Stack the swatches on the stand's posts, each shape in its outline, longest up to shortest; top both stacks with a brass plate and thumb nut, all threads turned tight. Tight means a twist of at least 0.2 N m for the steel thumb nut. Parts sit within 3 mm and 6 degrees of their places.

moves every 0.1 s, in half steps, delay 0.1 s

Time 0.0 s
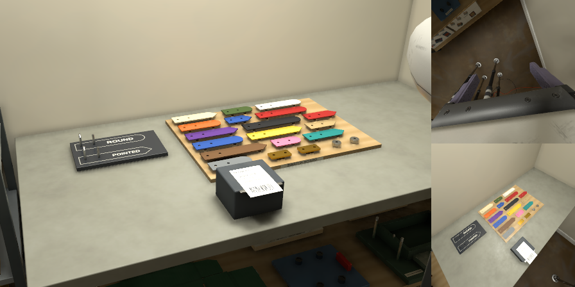C527 R679601426500600501600500509110e679575342

hold
Re505512505
Re511532513
Re515546521
Re512538518
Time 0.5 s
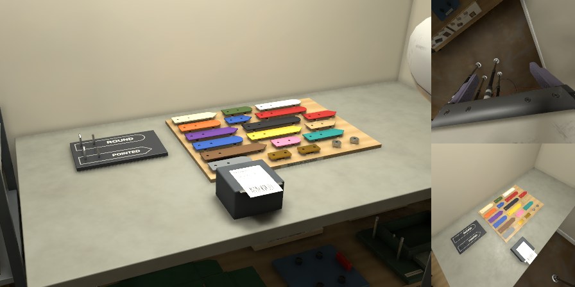C527 R679601426500600501600500509110e680581344

hold
hold
hold
B503500502
B512501507
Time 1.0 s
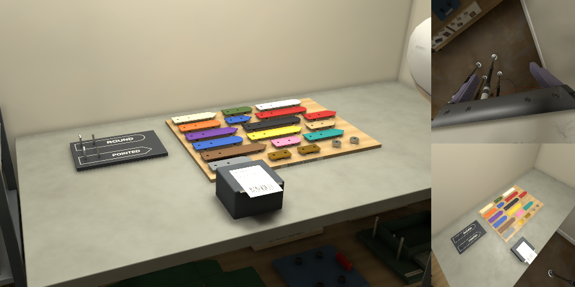C527 R679601426500600501600500509110e681583345

B525502515
B538503523
B549503529
B557504534
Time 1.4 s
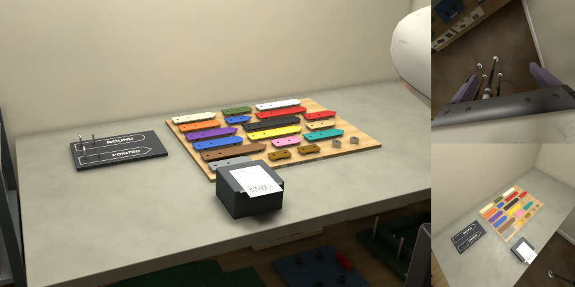C527 R671601441500600501599500514110e676583364

B563505537
B566506540
B568506541
B566506540
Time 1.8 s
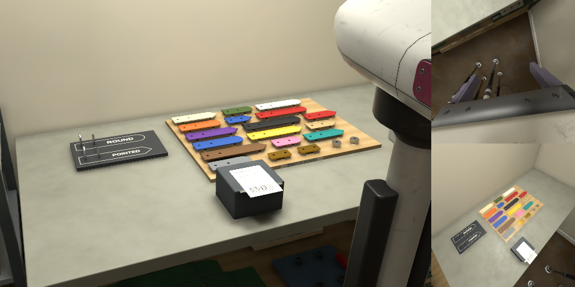C527 R651601474500600501597500525110e663583399

B562506537
B556505534
B548504529
B537503523
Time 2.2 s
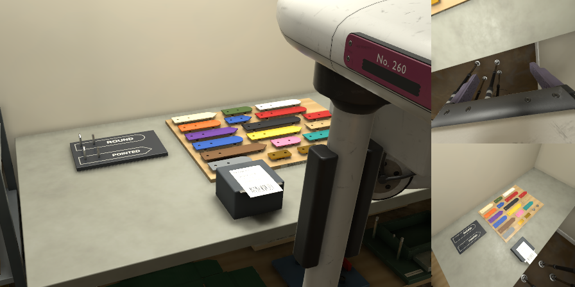C527 R627601503500600500594500535110e649583428

B525502515
B512501508
hold
hold
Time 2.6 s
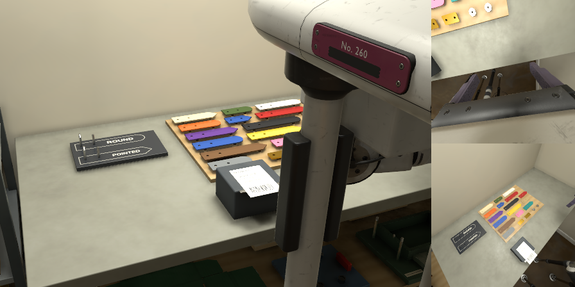C527 R618601513500600500592500539110e644583436

hold
hold
hold
hold
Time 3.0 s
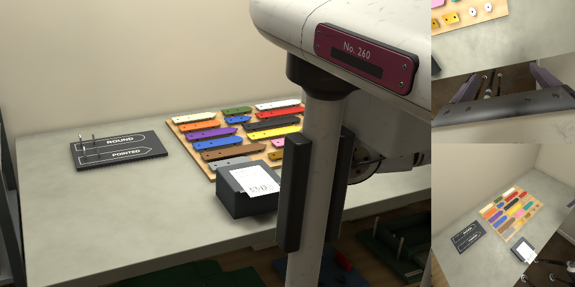C527 R618601513500600501592500538110e644583436

R487504501500492500460e498484493
R470508502500482500460e494466492
R443514505500472500460e490448493
R421522507500466500500e484434498
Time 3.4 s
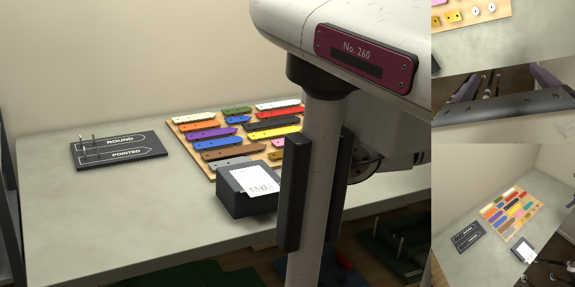C527 R614602513500600501589500546110e643577435

R402528508500462500460e479428509
R393530510499460502460e483452531
R389530510499460502473e489484555
R389532510499460502500e491502570
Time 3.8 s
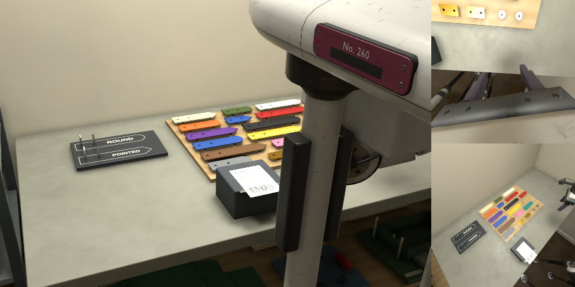C527 R594608515500600500573500569056e639567441

R389532510500460500500e487504577
R389530510502460501500e482510586
R389530510501462502500e477522595
R389530510499462502500e470520600
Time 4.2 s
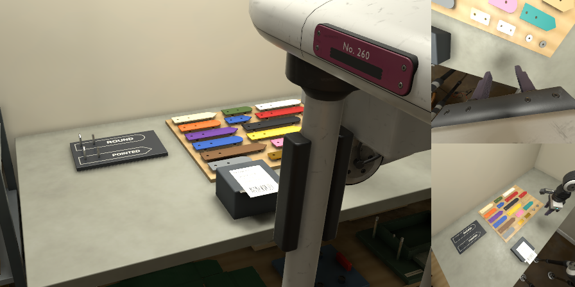C527 R571614517501600501550499586051e636569459

R389532510500460500500e460510599
R389530510500460500500e450502596
R391530511499460502500e442506594
R391530511499460502500e435506592
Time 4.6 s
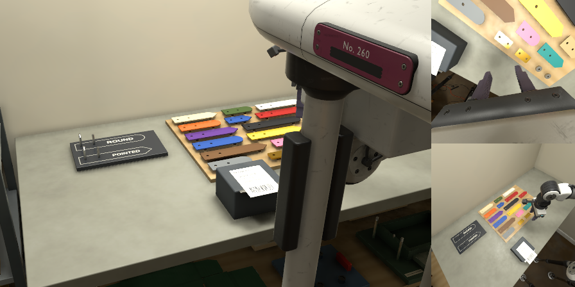C527 R548621519500600500524500597051e625570479

R391534511500462500500
R392538509502462501500
R393542510501460502500
R398546509499460502500e417524572
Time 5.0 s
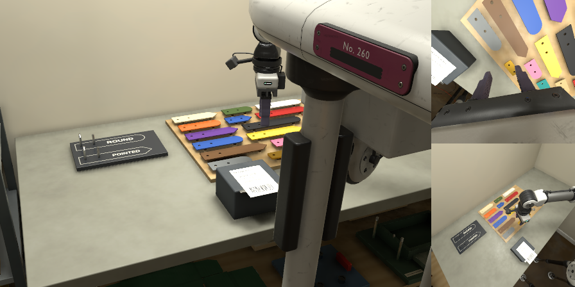C527 R525628521500600500496500600051e609574498

R406548509500460500500e418520562
R417548508502462501500e428522550
R440538506501470502500
R463524504499478502500
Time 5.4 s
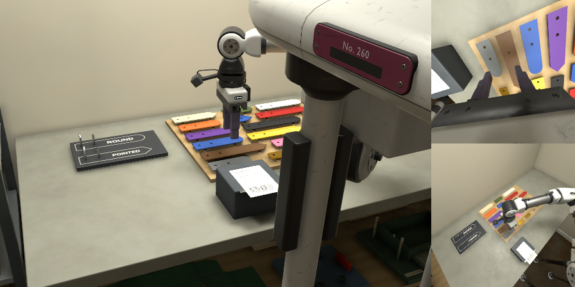C527 R506638523500600500469500595051e594578509

R485510502500488500500
hold
hold
hold
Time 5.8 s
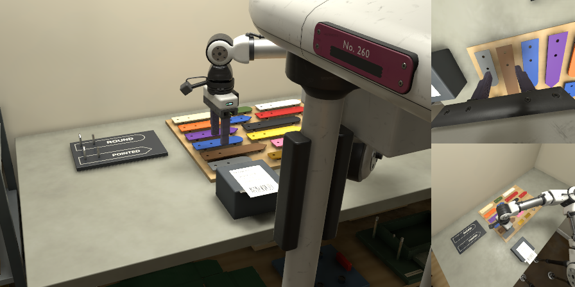C527 R503640523500600500462500592051e592579510

hold
hold
R502520509
R501542517500502500500
R502554515
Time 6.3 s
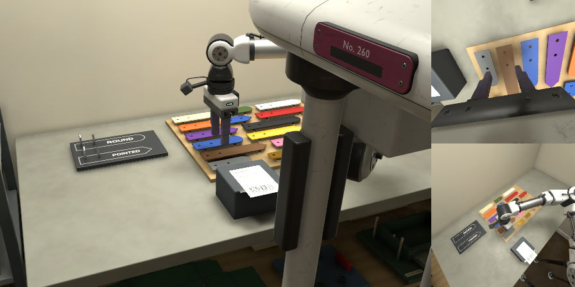C527 R503643525500600500462500592051e592582510

R501552511e499522504
R501538504e499512502
R499522502
R500510500
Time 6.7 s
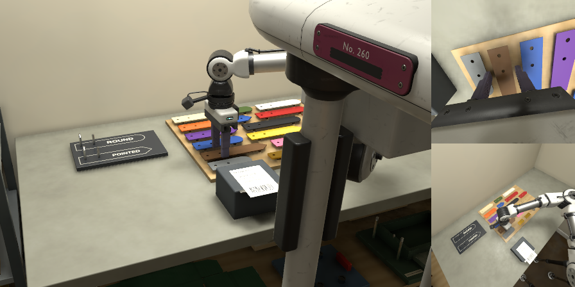C527 R503652526500600500463500593051e592585511

R500504500
hold
R500500500500500500479
hold
hold
